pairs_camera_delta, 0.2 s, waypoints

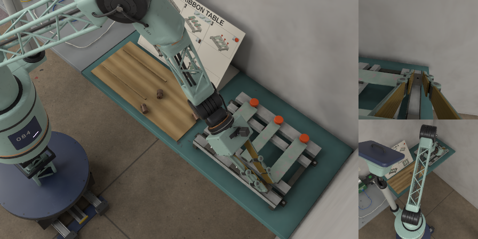R 283 208 1341, 60 77 21, -66 62 -41, 29. Base. Camera 1349, 5 -51 -86

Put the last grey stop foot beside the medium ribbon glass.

position x=-1 y=+3 z=+4 rotation rx=+0.0 ry=+0.5 rz=-0.7 grip=-13 | base forward=-1 left=+0 turn_left=+0.0
